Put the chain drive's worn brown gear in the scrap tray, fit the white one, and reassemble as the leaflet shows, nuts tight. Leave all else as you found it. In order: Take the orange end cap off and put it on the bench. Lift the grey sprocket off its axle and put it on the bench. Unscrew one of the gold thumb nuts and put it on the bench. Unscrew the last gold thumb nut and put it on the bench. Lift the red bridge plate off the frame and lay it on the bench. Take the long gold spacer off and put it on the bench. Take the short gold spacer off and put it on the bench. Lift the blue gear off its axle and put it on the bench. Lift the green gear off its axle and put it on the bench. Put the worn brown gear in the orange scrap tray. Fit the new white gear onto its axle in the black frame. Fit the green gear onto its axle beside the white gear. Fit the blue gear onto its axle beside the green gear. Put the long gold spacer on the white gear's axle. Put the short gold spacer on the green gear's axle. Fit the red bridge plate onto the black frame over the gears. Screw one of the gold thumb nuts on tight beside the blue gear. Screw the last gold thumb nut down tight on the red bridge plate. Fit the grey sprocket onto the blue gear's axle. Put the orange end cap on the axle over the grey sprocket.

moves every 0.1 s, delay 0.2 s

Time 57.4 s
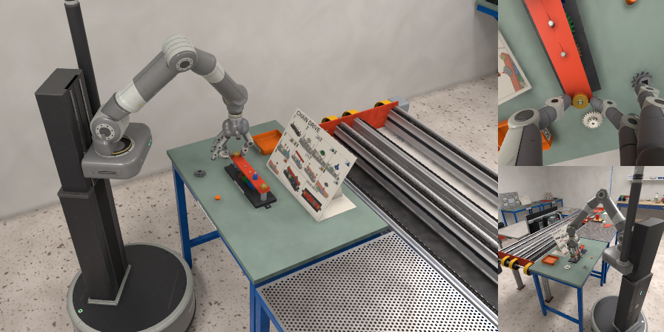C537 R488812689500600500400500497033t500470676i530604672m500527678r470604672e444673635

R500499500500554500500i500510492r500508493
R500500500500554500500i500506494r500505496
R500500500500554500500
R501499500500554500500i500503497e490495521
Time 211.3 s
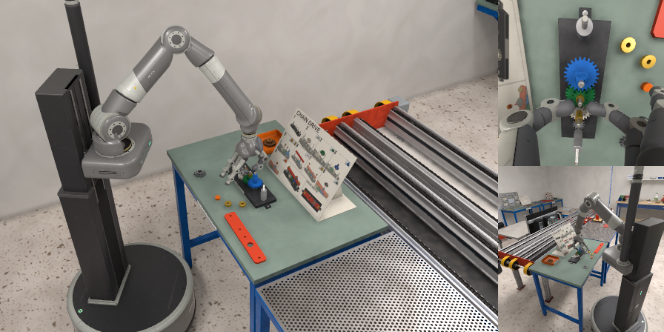C537 R503815659501600501412502453020t500478658i530620661m500520660r470615665e435675671

R478499463500501501500i500501499r500505496
R485509456r500505495
R493511452t500499499r500505496
R499511451r500505496
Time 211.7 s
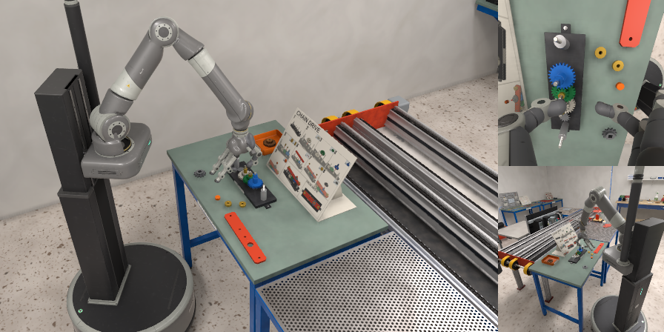C537 R494807648502600501411502454046t500464658i530624658m500533660r470620661e428666665

R503510451
R504510451499501500500r500503497
R505510451
R505511452
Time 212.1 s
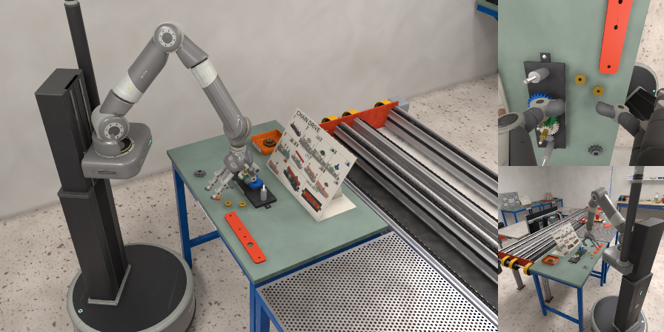C537 R493812627501600501411501454048t500463658i530625657m500534660r470624658e435668655

R506511452
R505512452499501501500
R505514453
R505518456
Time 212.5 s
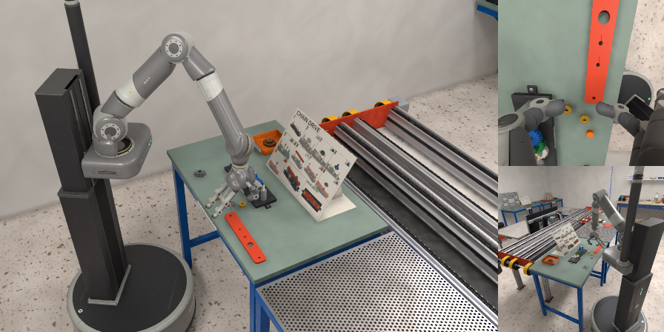C537 R495817606501600501411501455048t500463658i530625657m500534660r470625657e443673644

R505522460
R503523473e513518476
R501520487
R500511495
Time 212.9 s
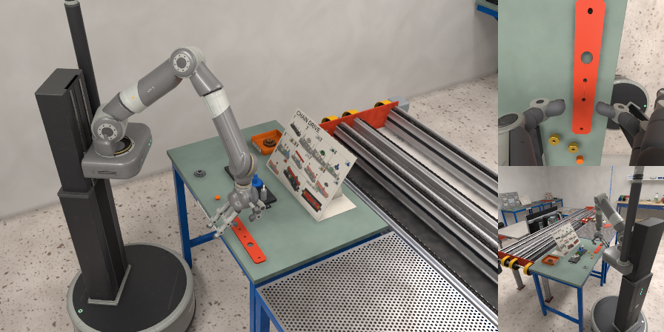C537 R498825586499600500411500455048t500463658i530625657m500534660r470625657e452682632

hold
R500500500
hold
R500501501
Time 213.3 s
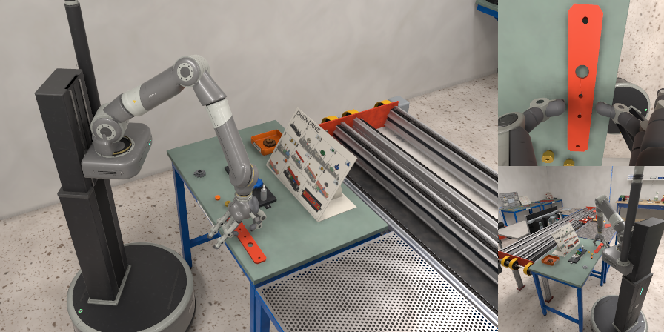C537 R498830582500600500411500455048t500463658i530625657m500534660r470625657e454685628

R500504500
R500508500
R500510500
R500509500
R500505500
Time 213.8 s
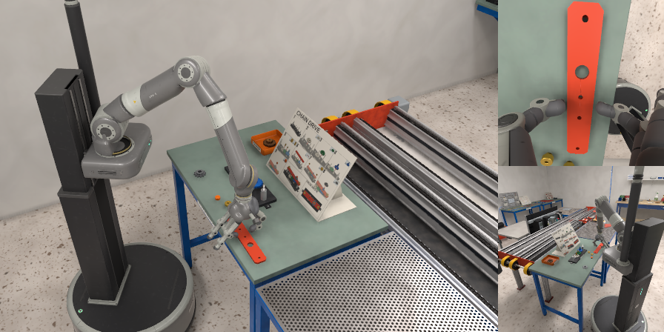C537 R498832582500600500410500455048t500463658i530625657m500534660r470625657e455686627

hold
hold
Rt500504500m500496500
Rt500505500m500495500
hold
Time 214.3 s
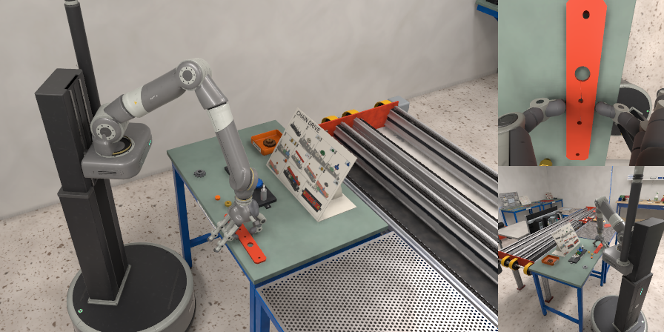C537 R498835582500600500411500455048t500463658i530625657m500534660r470625657e456688627

Rt500505500m500495500
Rt500501500m500500501
Rt500504499i500498502m500495498r500498502
Rt500507497i500494505m500489495r500493506
Rt500510496i500493506m500485494
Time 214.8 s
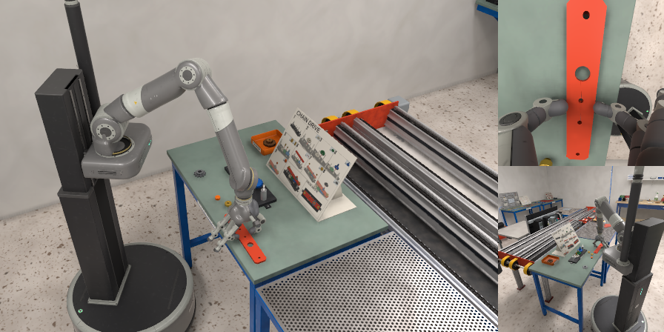C537 R498835582500600500411500455040t500467658i530625657m500530660r470625657e456688627

Ri500493506r500492506
Ri500492506m500485494r500492506
R500500500i500492506r500492506
Rt500511496i500492506r500492505
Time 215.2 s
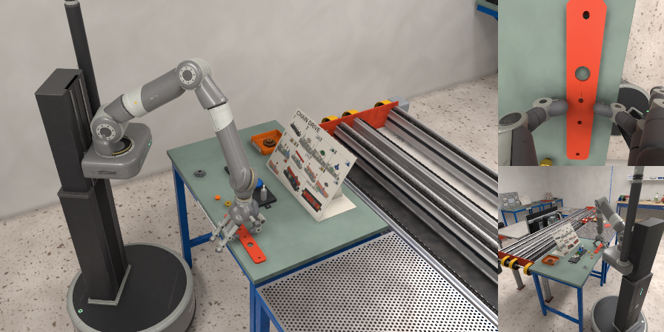C537 R498835582500600500410500455039t500467658i530618663m500530660r470617664e456688627

R500499500i500492505r500492505
Rr500492505
Ri500497502r500492505
R500498500i500496502r500492504
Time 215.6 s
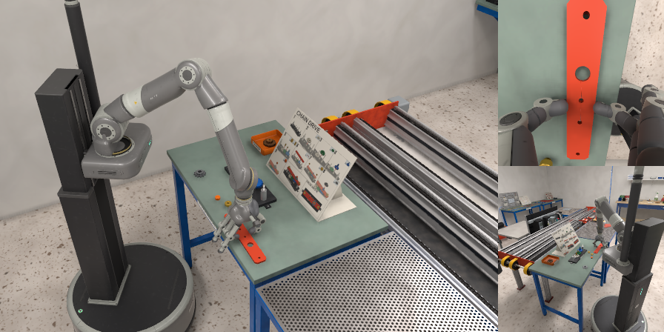C537 R498835582500600500410500455039t500468659i530607671m500530660r470607670e456688627

R500497500
R500490501i500497501r500496502
R500481505t500510495i500497501r500496502
R501472517i500496502
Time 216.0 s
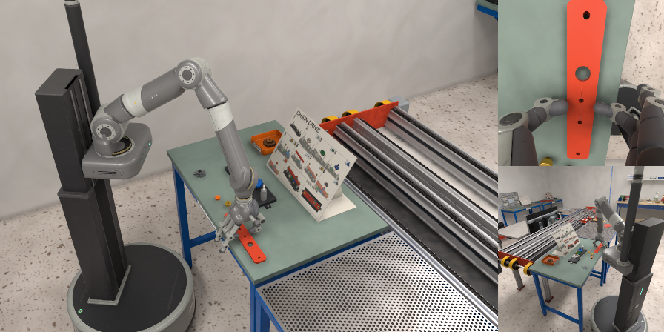C537 R498834582500600500410500455039t500468659i530602673m500530660r470598675e456687627

R501466530i500495502
R502469540i500495502
R503475546
R503481549
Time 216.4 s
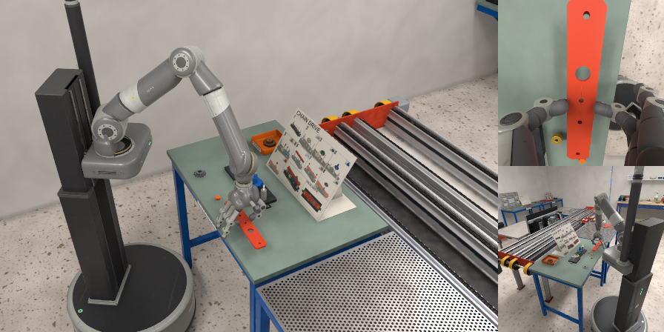C537 R498821592500600500411500455039t500468659i530598675m500530660r470595676e450680634

R503484550500499500500
R503486551
R504486550
R503487550
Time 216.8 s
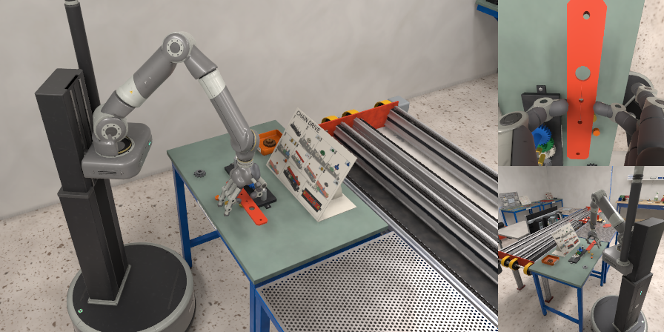C537 R500813613501600500411501455039t500468659i530595676m500530660r470595677e443673648

R503487551
R503487551
R503488551500499501500
R503490551
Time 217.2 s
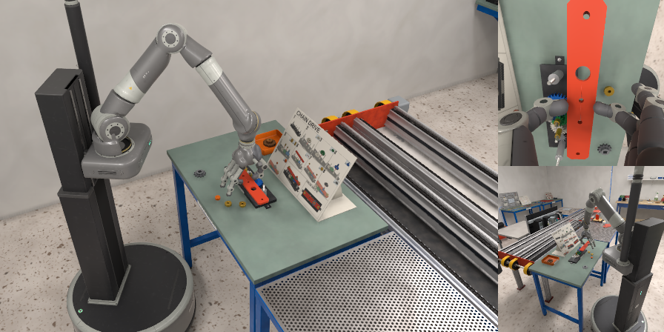C537 R501808636501600500411500455039t500468659i530595676m500530660r470595677e436670660

R503493549501499500500e490500517
R502502537e496503512
R501509522e502506509
R500508510e503505504
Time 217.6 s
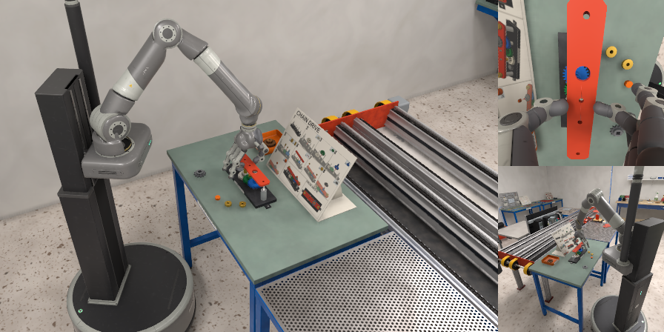C537 R503804658500600500411500454039t500468659i530595676m500530660r470595677e430670670

hold
hold
hold
R501501500
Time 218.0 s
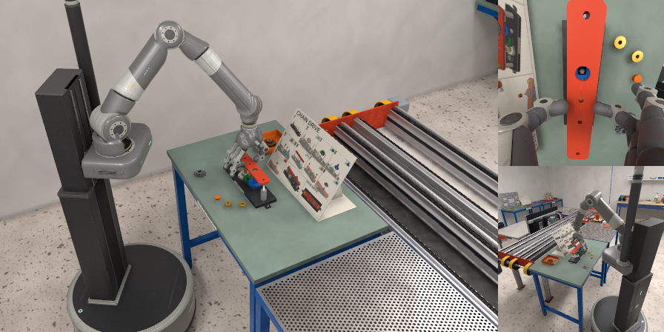C537 R503807662500600500411500454039t500468659i530595676m500530660r470595677e431672673

R501503500
R501506500
R500509500
R500508500
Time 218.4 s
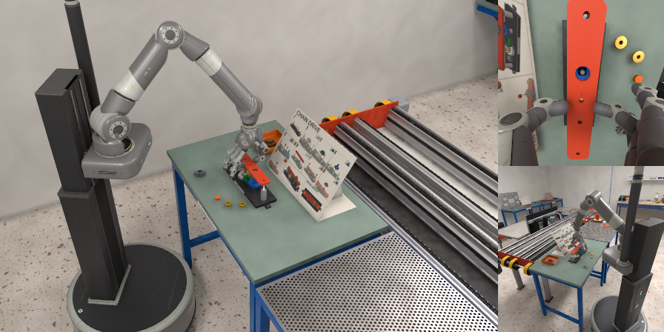C537 R503808662500600500411500454039t500468659i530595676m500530660r470595677e431672672

R500505500
R500503500
R500502500
R500501499
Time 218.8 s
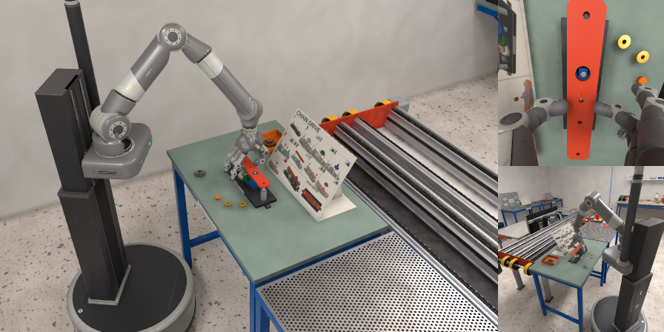C537 R503812662500600500411500454039t500468659i530595676m500530660r470595677e433674673

hold
hold
hold
R500495500
R500492500
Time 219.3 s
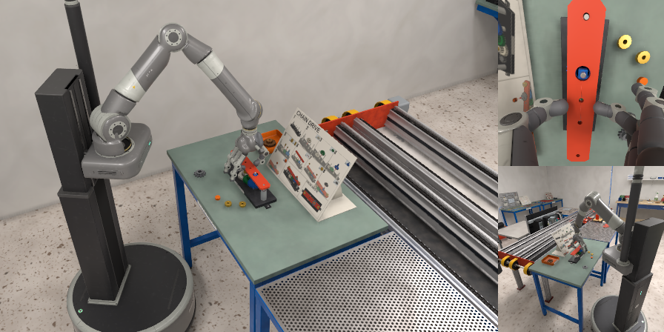C537 R503813661500600500411500454039t500468659i530595676m500530660r470595677e433674673

R499493500
hold
hold
R500500500
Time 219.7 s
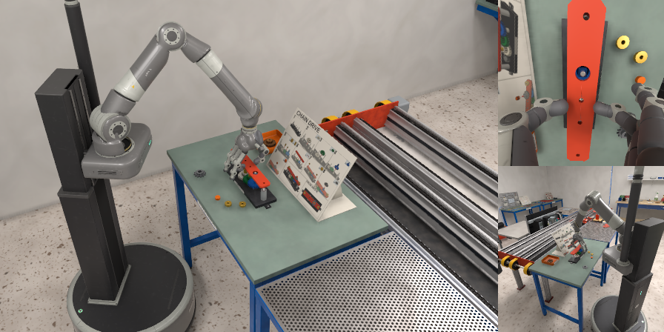C537 R503810662500600500411500454039t500468659i530595676m500530660r470595677e432673673

hold
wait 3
R500501500
R500503500
R500503500
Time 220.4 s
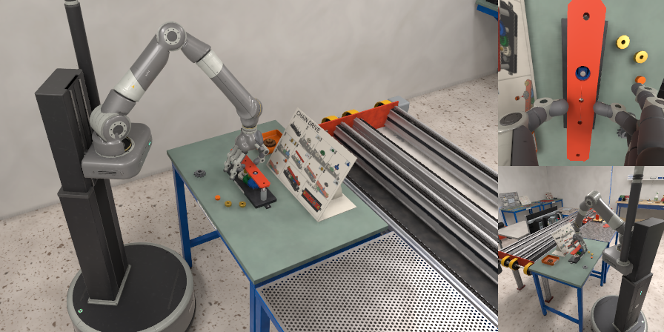C537 R503811662500600500411500454039t500468659i530595676m500530660r470595677e432673673

R500502500
R500501500
hold
hold
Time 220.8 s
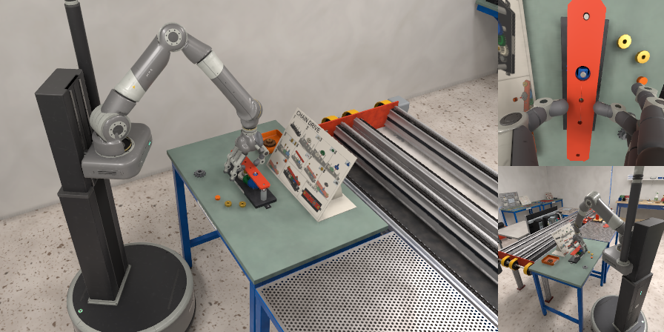C537 R503812662500600500411500454039t500468659i530595676m500530660r470595677e433674673

R500495499
R500492499
R499494500
R499497500
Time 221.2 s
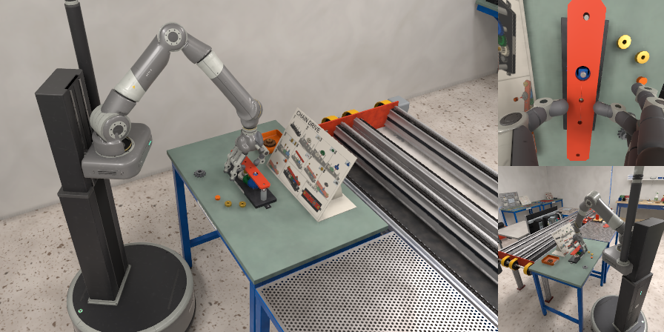C537 R503811661500600500411500454039t500468659i530595676m500530660r470595677e433674673

R500499500
hold
hold
hold
R500500500
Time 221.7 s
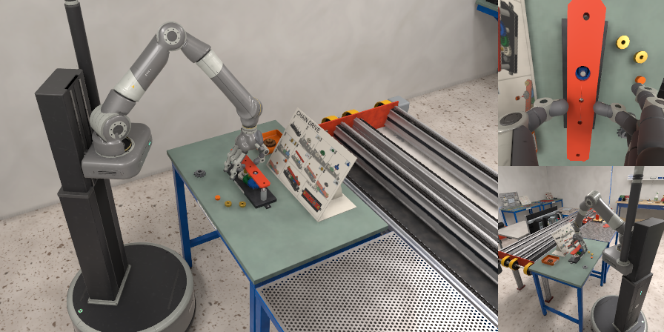C537 R503811662500600500411500454039t500468659i530595676m500530660r470595677e432673673

R499501500499499500500
R499503500
R499503500500500500500
R500503500
hold
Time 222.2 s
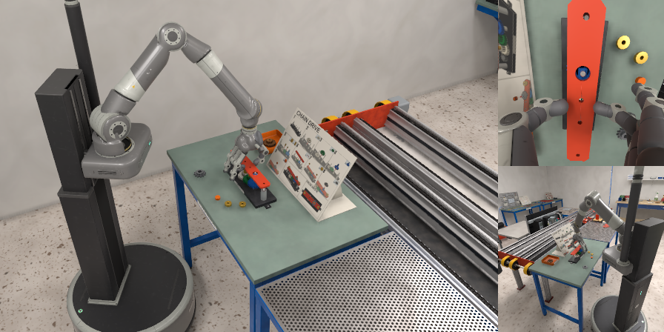C537 R503812662500600499412500453039t500468659i530595676m500530660r470595677e433674673

hold
hold
R500506500
R500513499
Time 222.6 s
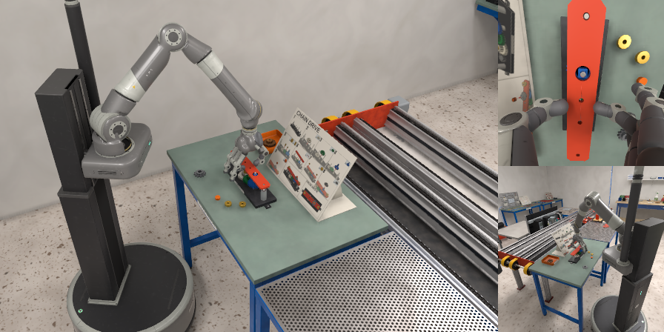C537 R503813662500600500412500453039t500468659i530595676m500530660r470595677e433674673

R500514499
R500509500
R500504500
hold
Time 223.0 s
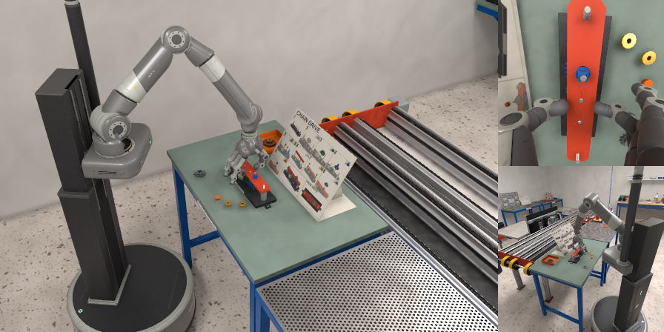C537 R503818661500600500412500453039t500468659i530595676m500530660r470595677e436677674

hold
R500500500t500508496m500489496
Rt500503499m500496499
Rt500499500m500501500
Rt500497500m500502500
Rt500496500m500504500
Rt500495500i500507497m500504500r500507497
Ri500518490r500517491
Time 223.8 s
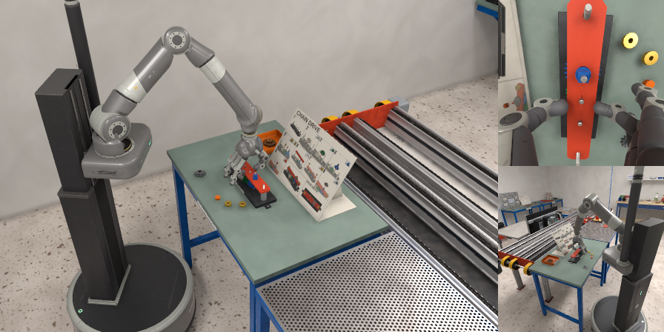C537 R503818662500600500412500453040t500467658i530595676m500531660r470595677e436678674

Rt500498500i500520488r500523486
R500499500i500516489r500519487
R500493500i500513490
R500487500i500509493r500508493
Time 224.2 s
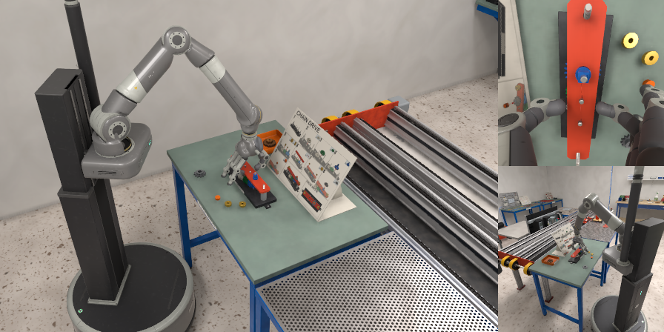C537 R503818662500600500412500453048t500463658i530610668m500534660r470610669e436678674

R499485500i500506495
R500487500i500503497
R500493500r500502498
hold
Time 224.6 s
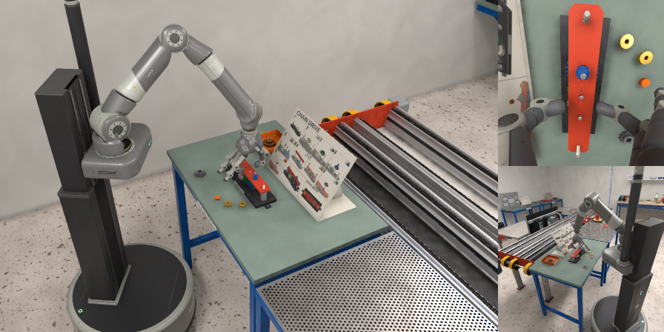C537 R503814662500600500412500453049t500463658i530623658m500535660r470623659e434675674

hold
hold
Rt500494506m500507506
Rt500477517m500524516
Rt500457519m500543518
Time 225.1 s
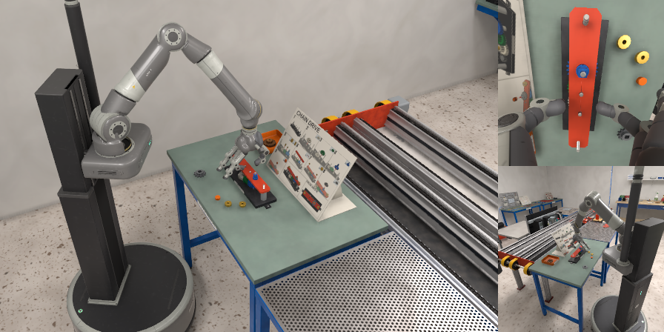C537 R503812662500600500412500453049t500463659i530624657m500535661r470624657e433674674

Rt500457512m500546510
Rt500465501
Rm500514499
hold
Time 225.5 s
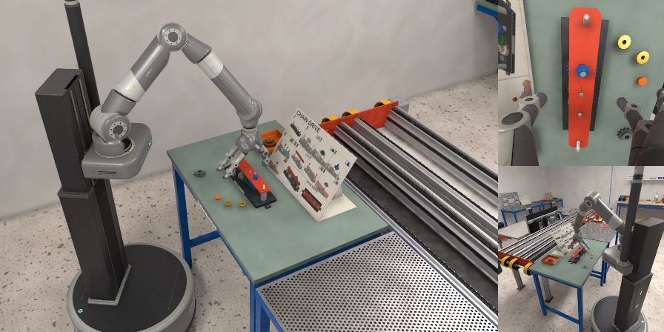C537 R503812662500600500412500453139t500420678i530624657m500583679r470624657e433674674

hold
R498491496500496500500t500503500m500495500
R495483492500489500500t500512500m500488500
R494484490500473500500t500513500m500489500
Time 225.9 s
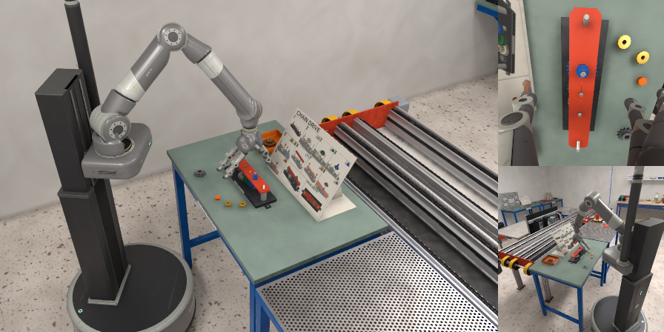C537 R503812662500600500412500452152t500408676i530624657m500590678r470624657e433674674

R494491490500456500500t500511499m500490499
R494494490500449500500t500507499m500490499
R493495489500449501500t500506500m500489500
R492495488500449501500t500506500m500488500
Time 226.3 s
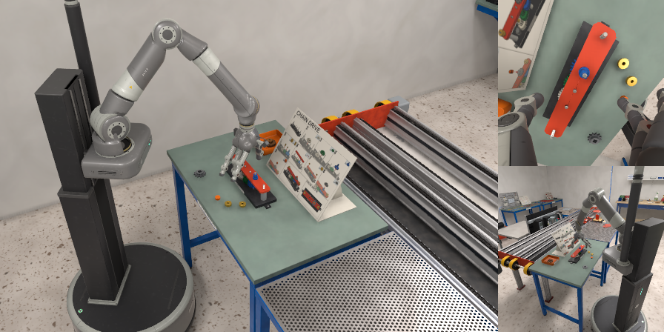C537 R501806657501600500446500416130t500422676i530624657m500576678r470624657e430668666

R492495488500449500500t500507500m500488500
R492496487500449500500t500507500m500488500
R492496487500449500500t500508500m500488500
R492497488500449501500t500508500m500488500
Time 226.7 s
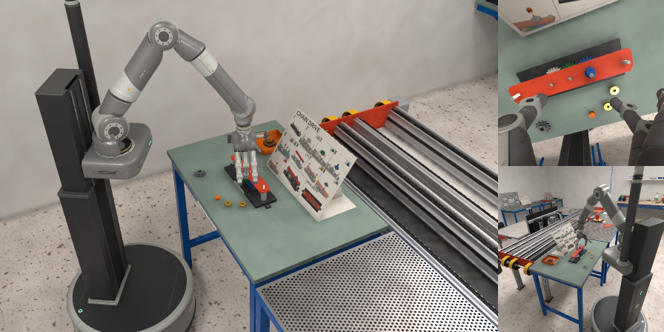C537 R497804652501600500522500402109t500429676i530624657m500561678r470624657e429663655

R492498488500449501500t500509500m500488500
R493498488500449500500t500509500m500488500
R493498489500448500500t500510500m500488500
R493499490500449501500t500510500m500488500
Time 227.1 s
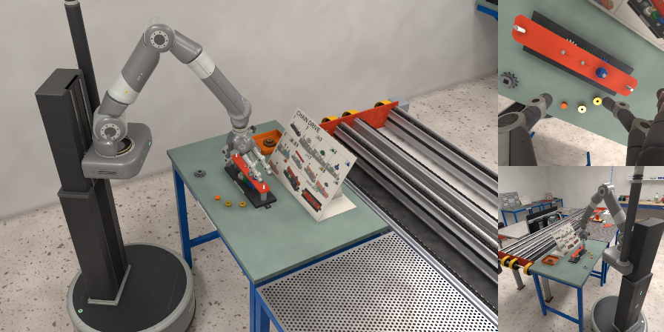C537 R493803647500600500585500447086t500438676i530624657m500547678r470624657e428660644

R493500490500449501500t500509500m500488500
R494500490500449500500t500511500m500490500
R494500490500449500500t500511500m500495500
R494501490500449501500t500512500m500497500
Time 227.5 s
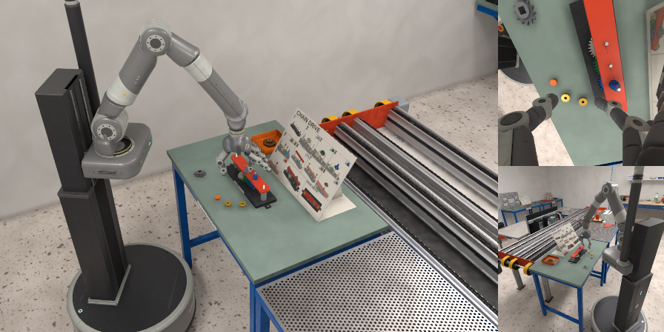C537 R491803642500600500597500524062t500448676i530624657m500533678r470624657e426659636

R495502491500449501500t500512500
R495502491500449500500t500512500
R495502492500448500500t500502499m500496499
R495503492500449500500t500505498i500498502m500489497r500496504
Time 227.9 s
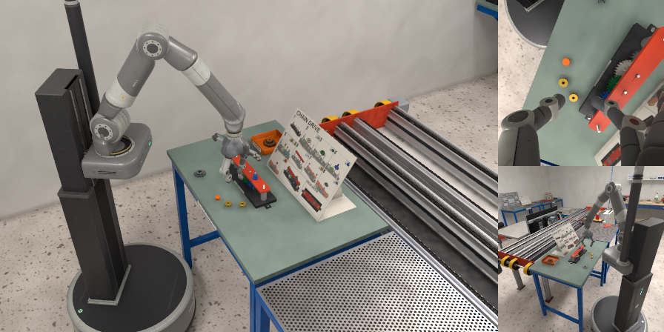C537 R488803638500600500551500586044t500461676i530624657m500529678r470624657e425658627

R495505492500451500500t500502500i500501500m500499500r500501500
R492510488500460500500t500508499i500498502m500494499r500497503
R490517484500472500500t500502501i500501500m500506502r500501499
R489530483500486500500t500502500i500499501m500499500
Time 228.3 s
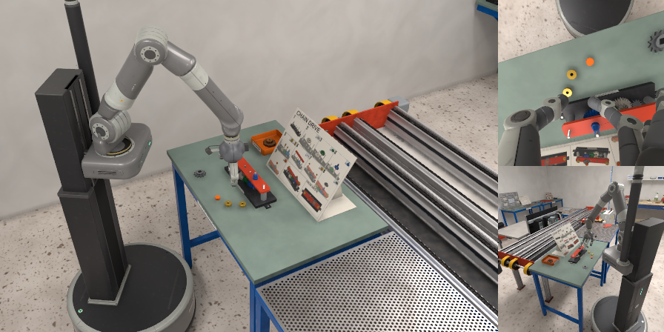C537 R486805634500600500477500597034t500466675i530625657m500523677r470624658e425659619

R491539486500496500500i500501499m500505501
R494537491t500501500r500502498
R497527496
R499513499i500501499r500503497
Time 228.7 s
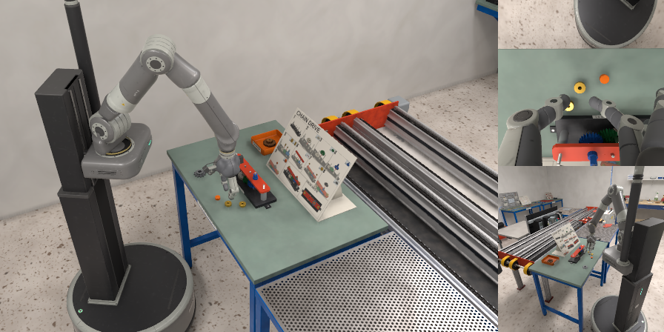C537 R481819628500600500458500591033t500469676i530624658m500525678r470623659e431664613

R500503500m500501500
hold
hold
R500507500
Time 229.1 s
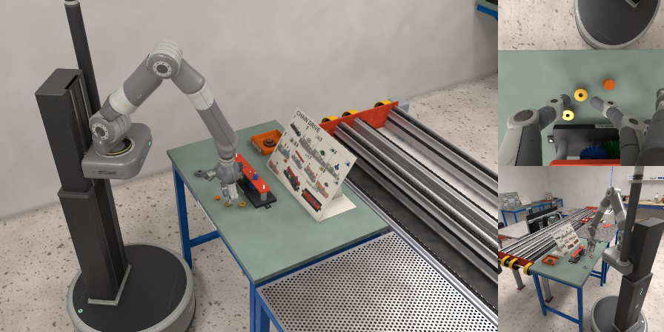C537 R481824627500600500459500591035t500470676i530624657m500527678r470622659e436668613

R500514500
R500516500
R500514500t500503500m500496500r500502498
R499508500t500504500m500495500
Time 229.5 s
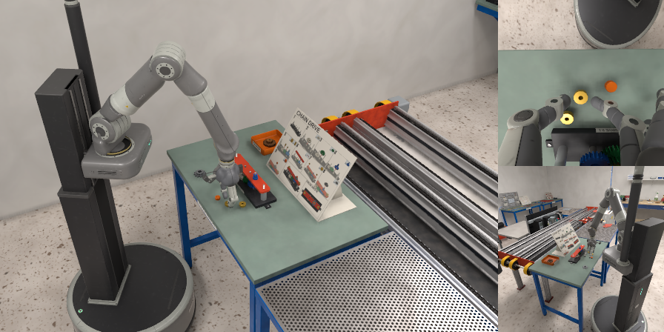C537 R481828627500600500459500591035t500470676i530625657m500528678r470622659e438670614

Rt500504500
Rt500504500m500495500r500503497
Rt500504500m500495500
Rt500499500m500499500
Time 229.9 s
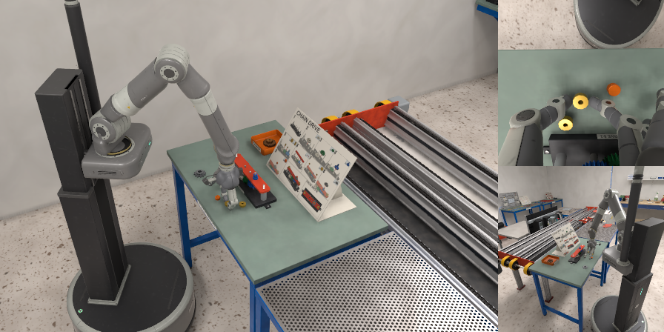C537 R481831627500600500459500591027t500473675i530625657m500524678r470621660e441672614

R500500500t500504499i500497502m500492497r500502498
Rt500510497i500493506m500484494r500498501
R500499500t500514495i500493506m500479491r500495504
R501494500t500514495i500492506r500493505
R502486500t500515495i500492506m500479492r500495504
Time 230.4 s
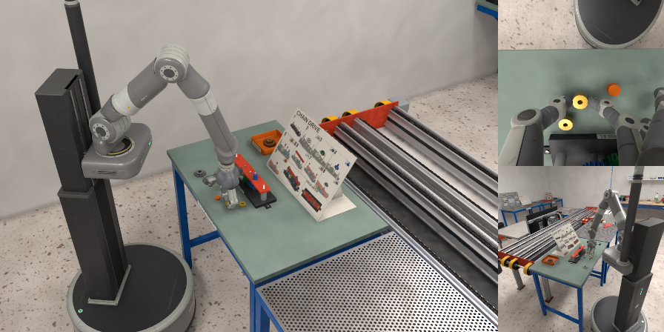C537 R481831627500600500459500591023t500474676i530620660m500521678r470617663e441672614

R509476502t500514495i500492506r500497502
R518468503500497500500i500492505
R527468504500483500500i500492505r500499500
R532473506500469501500i500492505r500501499
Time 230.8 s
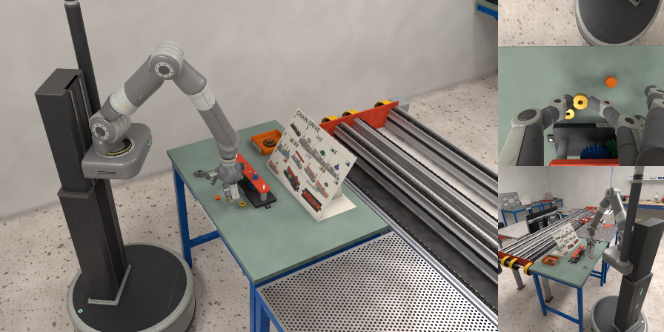C537 R484823628500600500458500591022t500475675i530611667m500521677r470608670e437669614

R537477507500460501500i500492505
R542479507500456500500i500491504
R544481507500455500500
R543485507500457500500
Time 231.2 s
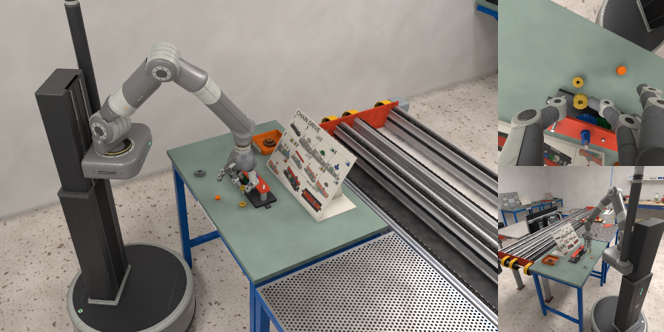C537 R499811630500600500420500560022t500475675i530601673m500521678r470603673e435669609

R535493506500468500500i500498501
R524500505500482499500
R512502503500492499500
hold
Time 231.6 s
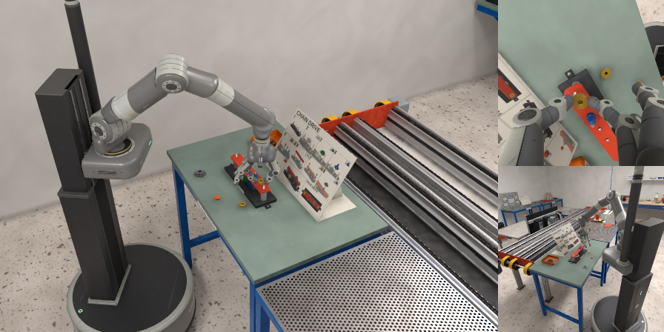C537 R516806633499600500400499509022t500475675i530596675m500521678r470603673e442677605

R500500499
hold
R500500500
R500501500
